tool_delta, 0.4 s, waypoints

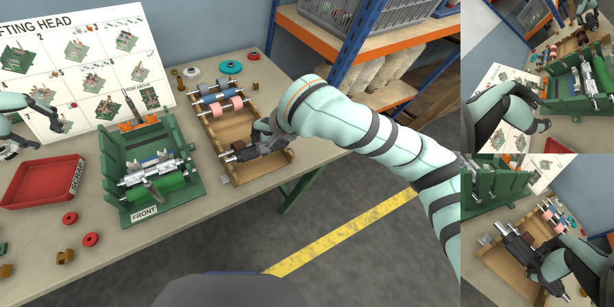R 78 377 267, 6 99 -15, -40 16 90, 19, tips 13 24 104, 18 55 105, 3 56 105. L -345 266 220, 0 100 0, -43 0 -90, 30, tips 12 -18 104, 17 -61 105, 3 -61 105. Base. Head 0 42. Camera 459, 0 83 56, 100 0 0

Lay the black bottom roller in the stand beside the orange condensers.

R528508375481501521485t502520493i499486496m500492497 L500501500500500500501t500500500i500501500m500500500 B500500500 E500499
